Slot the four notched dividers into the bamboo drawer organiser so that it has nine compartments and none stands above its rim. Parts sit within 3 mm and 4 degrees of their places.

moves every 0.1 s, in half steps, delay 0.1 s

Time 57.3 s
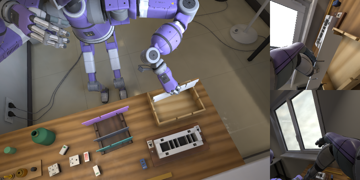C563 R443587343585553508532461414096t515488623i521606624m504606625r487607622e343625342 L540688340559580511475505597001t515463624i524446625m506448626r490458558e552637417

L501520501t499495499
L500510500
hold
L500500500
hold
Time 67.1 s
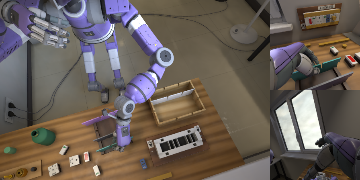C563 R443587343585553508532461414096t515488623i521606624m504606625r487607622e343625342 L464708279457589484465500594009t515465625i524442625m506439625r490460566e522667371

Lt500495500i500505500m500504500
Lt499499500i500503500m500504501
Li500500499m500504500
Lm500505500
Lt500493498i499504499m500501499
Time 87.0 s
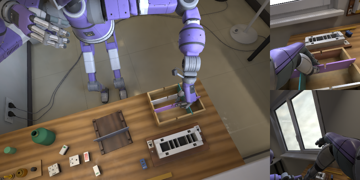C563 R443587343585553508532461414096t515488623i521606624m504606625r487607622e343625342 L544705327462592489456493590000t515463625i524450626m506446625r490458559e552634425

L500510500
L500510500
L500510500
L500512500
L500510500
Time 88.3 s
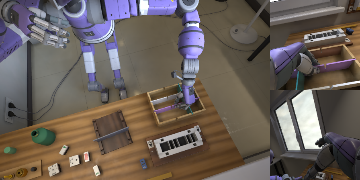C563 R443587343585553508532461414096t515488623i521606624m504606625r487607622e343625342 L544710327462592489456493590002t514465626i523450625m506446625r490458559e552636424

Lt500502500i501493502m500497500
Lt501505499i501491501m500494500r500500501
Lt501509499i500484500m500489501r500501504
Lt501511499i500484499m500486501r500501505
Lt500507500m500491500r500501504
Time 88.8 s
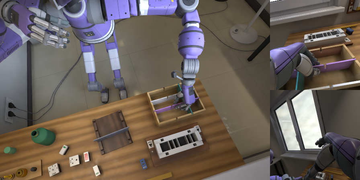C563 R443587343585553508532461414096t515488623i521606624m504606625r487607622e343625342 L544710327462592489456493590015t515470625i524441628m506438625r490459561e552636424

Li500494499m500497500r500500503
hold
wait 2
L500498500
L500492500
L500480500
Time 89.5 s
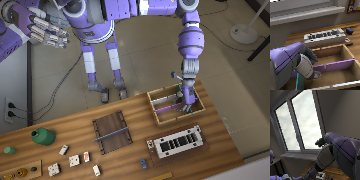C563 R443587343585553508532461414096t515488623i521606624m504606625r487607622e343625342 L544710327462592489456493590032t515477625i523430626m506430625r490459566e552635424

L500462500
L499448501
L493440498499500499500
L482446492502500496500
L457462482505502490500
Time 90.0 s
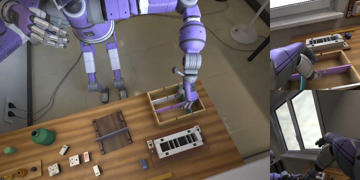C563 R443587343585553508532461414096t515488623i521606624m504606625r487607622e343625342 L544699327463592488456493589032t515477625i523430626m506430625r490459566e552632427

L429478469506504486500
L404492459508504479500
L387498451510504475500e492558410
L378498448509504474500e479560387
L377496447507506472500e463558372
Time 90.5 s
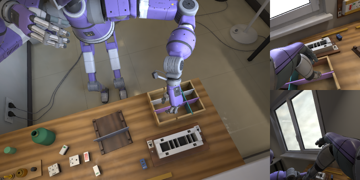C563 R443587343585553508532461414096t515488623i521606624m504606625r487607622e343625342 L523694319477597496457494590032t515477625i523430626m506430625r490459566e551641414

L373500448509506471500e444558360
L374500446510506469500e426546354
L373500448509506471500e407532358
L374500449509506471500e392520368
L374500449509504471500e379508380
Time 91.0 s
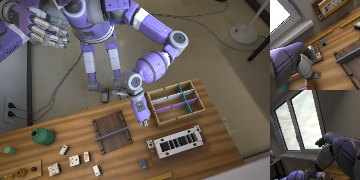C563 R443587343585553508532461414096t515488623i521606624m504606625r487607622e343625342 L491693305503600504461498592032t515477625i523430626m506430625r490459566e535654377

L379504452509504474500e374498398
L392508457507506478500e382494423
L407516465505506479500
L439524477504504486500
L467528487502502493500
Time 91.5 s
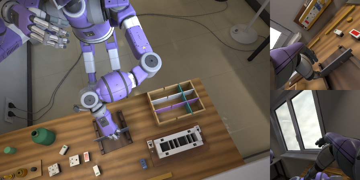C563 R443587343585553508532461414096t515488623i521606624m504606625r487607622e343625342 L462695293528596511464500593032t515477625i523430626m506430625r490459566e503654352

L488526495
L496520498
L500510500
hold
L500500500
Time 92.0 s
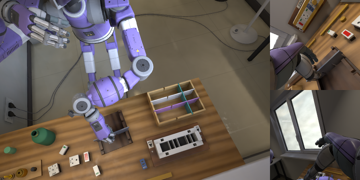C563 R443587343585553508532461414096t515488623i521606624m504606625r487607622e343625342 L458700291531595511465500594032t515477625i523430626m506430625r490459566e497656351

hold
L500502500t500494500i500505500m500504500
L500506500t500492500i500506500m500505500
L500512500i500507500m500505500
L500518500t500494500i500507500m500506500
L500526500t500495500i500507500m500505500
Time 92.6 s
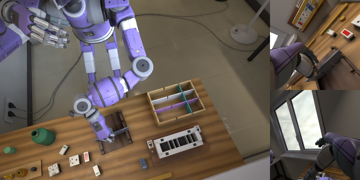C563 R443587343585553508532461414096t515488623i521606624m504606625r487607622e343625342 L458702291531595511465500594019t515470625i523437626m506435626r490459566e497657351

L500528500t500495500i500507500m500506500
L500526500t500494500i500507500m500506500
L499520499t500494500i500507500m500506500
L497514500t500494499i500506499m500506499
L499506501t500499500i500503499m500506500
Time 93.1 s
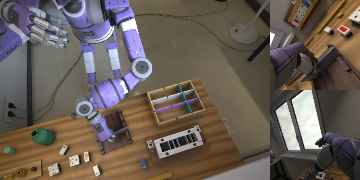C563 R443587343585553508532461414096t515488623i521606624m504606625r487607622e343625342 L458708291531595511465500594002t515462625i524446627m506445626r490459566e497660352

Lt501494498i499505498m500501499
Lt501490497i499505498m500501499r500500497
Lm500500499
Lt501492498m500501499r500500497
Li498506498m500502499r500500497
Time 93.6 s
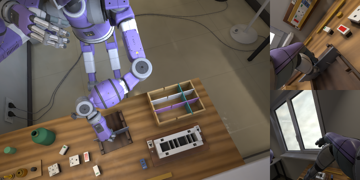C563 R443587343585553508532461414096t515488623i521606624m504606625r487607622e343625342 L458709291531595511465500594000t515461625i525447626m506446625r490459563e497660352

hold
hold
L500490500r500499498
L500478500
L501460499e506476492
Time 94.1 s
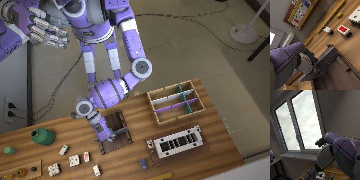C563 R443587343585553508532461414096t515488623i521606624m504606625r487607622e343625342 L458707291531595511465500594000t515461625i524447626m507446625r490459560e497660352

L500446500e505468490
L500436500e503468492
L500432500e503468492
L507438505500504500500e512470495
L515446508500510500500
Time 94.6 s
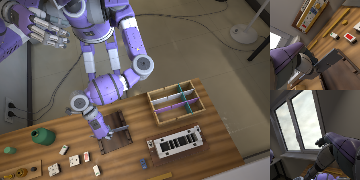C563 R443587343585553508532461414096t515488623i521606624m504606625r487607622e343625342 L458692291530595511466500594000t515461625i524447626m507445626r490458559e498653350

L536464519500522500500
L558480531499534499500
L584492546499550499500
L599498556500560500500
L609500561500566500500t502492497e643482630
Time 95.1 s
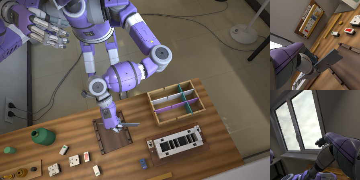C563 R443587342585552508532461414096t515488623i521606624m504606625r487607622e343625342 L473685299533594499497502600000t515461625i524447626m507445626r490458559e517649359

L610502563500568500500e629470650
L610502563500568503500e607464664
L610502563500566503500e579456663
L603498555499562501500
L595498549500556503500
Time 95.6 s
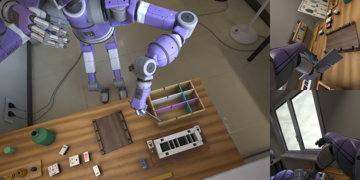C563 R443587343585553508532461414096t515488623i521606624m504606625r487607622e343625342 L501685315526594480556502583000t515461624i524447626m507445626r490458559e548642398

L588500544500550503500
L588500542500550503500
L588500542499550501500
L581506540499548501500
L574514538500546500500
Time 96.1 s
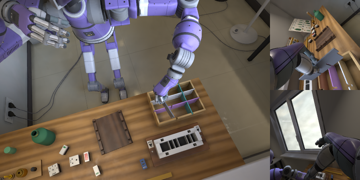C563 R443587343585553508532461414096t515488623i521606624m504606625r487607622e343625342 L525685327512594469588504548000t515461624i524447626m507445626r490458559e552634422

L551520527501534501500
L530524516501520501500
L514524506500510500500t503492498i499504499m499504498
L504520502
L500512500
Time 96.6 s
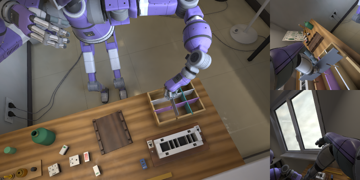C563 R443587343585553508532461414096t515488623i521606624m504606625r487607622e343625342 L534691332504594467596505527000t515461625i524447626m506445625r490458559e552634423

hold
hold
hold
L500500500501500501500
L501504499503498506500
L503508497502496509500
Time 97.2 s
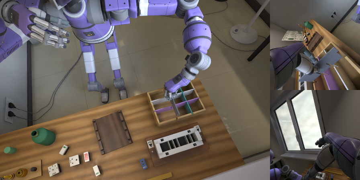C563 R443587343585553508532461414096t515488623i521606624m504606625r487607622e343625342 L534692332504595468596506528000t515461625i524447627m506446625r490458559e552634423

L501510499
L501508501
L501510501
L500512500
L500512500
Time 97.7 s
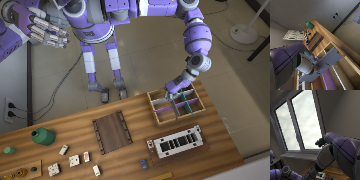C563 R443587343585553508532461414096t515488623i521606624m504606625r487607622e343625342 L535695332501595469595509529000t515461625i524447627m506446625r490458559e552635422

L500510500
L500510500
L500510500t502492498i499506498m500503499
L500512500
L499512501
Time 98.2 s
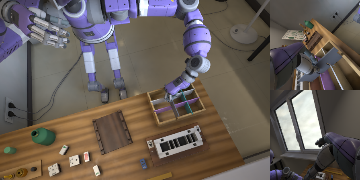C563 R443587343585553508532461414096t515488623i521606624m504606625r487607622e343625342 L535697332501595469595509529000t515461625i524447626m506445625r490458559e552636422

L499510501
L500510500
L500512500
L500512500
L500512500
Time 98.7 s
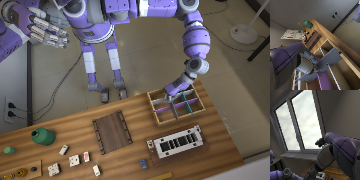C563 R443587343585553508532461414096t515488623i521606624m504606625r487607622e343625342 L535701332501595469595509529000t515461625i525447626m506445626r490458559e552636421

L500512500
L500512500
L500512503
L500510500
L500510500
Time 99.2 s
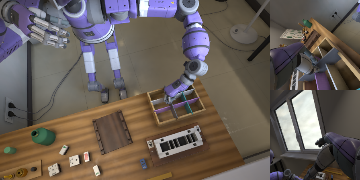C563 R443587343585553508532461414096t515488623i521606624m504606625r487607622e343625342 L534704332501595469595509529000t515461625i525447626m506445626r490458559e552637420

L500512500
L500512500
L500512500
L500512500
L500512500
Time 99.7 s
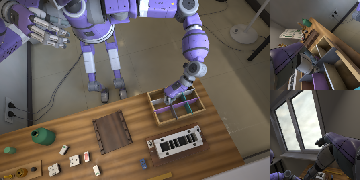C563 R443587343585553508532461414096t515488623i521606624m504606625r487607622e343625342 L534707332501595469595509529000t515461625i525447626m506446626r490458559e552638419

L500510500
L500510500
L501508501
L501504501
hold
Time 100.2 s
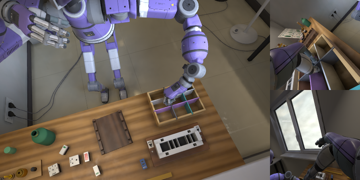C563 R443587343585553508532461414096t515488623i521606624m504606625r487607622e343625342 L535710332501595469595509529000t515461625i525447626m506446626r490458559e552639419

hold
Lt501496499i499503499m500501499
Lt500499500i500501500m500501500
Lt500501500i500499500m500499500
Lt500502500i500499500m500498500
Lt500502500i500495501m500498500
Lt500503500i500495500m500497500
Lt500507500i501489499m500493500r500501502
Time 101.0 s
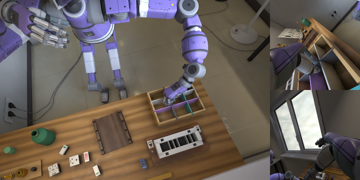C563 R443587343585553508532461414096t515488623i521606624m504606625r487607622e343625342 L534710332501595469595509529004t515464625i524446627m506443626r490458559e552639419

Lt500511499i501483498m500488499r500501504
Lt500514499i499483498m500484500r500501505
Lt500516499i499483499m500483500r500501504
Lt500517500i499485500m500483500r500500503
Lm500490500
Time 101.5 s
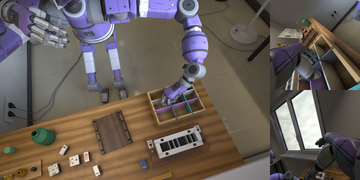C563 R443587343585553508532461414096t515488623i521606624m504606625r487607622e343625342 L535710332501595469595509529038t515479624i524426625m506426626r490460564e552639419

hold
Lt500502500
hold
hold
L500494500
L500482500
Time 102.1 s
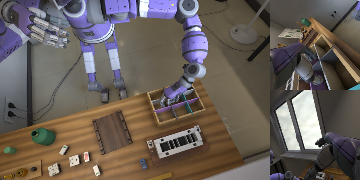C563 R443587343585553508532461414096t515488623i521606624m504606625r487607622e343625342 L535710332501595469595509529060t515491625i524416625m506416626r490459566e552639419

L500460500
L499428499
L497404500
L496392504
L484396512
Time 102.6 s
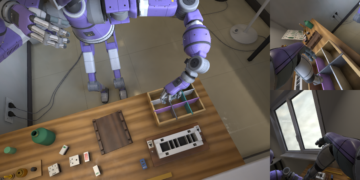C563 R443587343585553508532461414096t515488623i521606624m504606625r487607622e343625342 L534695332501595469595508529060t515491625i524416625m506416626r490459566e552635422

L466410525
L444438542
L420468558e495482558
L410490564
L413498562
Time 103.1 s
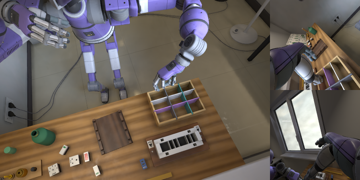C563 R443587343585553508532461414096t515488623i521606624m504606625r487607622e343625342 L522675341502595469595508530060t515491625i524416625m506416626r490459566e551629433

L429502553
L454500533
L476500516
L490502507
hold
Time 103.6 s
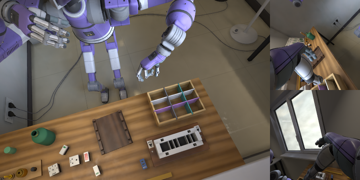C563 R443587343585553508532461414096t515488623i521606624m504606625r487607622e343625342 L506675352502595469595508530060t515491625i524416625m506416626r490459566e549626442

hold
hold
L501500499
hold
hold
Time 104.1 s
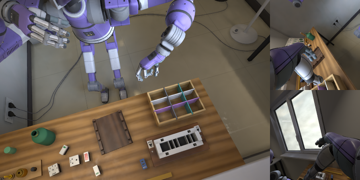C563 R443587343585553508532461414096t515488623i521606624m504606625r487607622e343625342 L506675353501595469595509529060t515491625i524416625m506416626r490459566e549626442

hold
hold
hold
hold
hold
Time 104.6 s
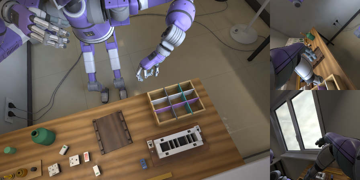C563 R443587343585553508532461414096t515488623i521606624m504606625r487607622e343625342 L506675353501595469595509529060t515491625i524416625m506416626r490459566e549626442

done
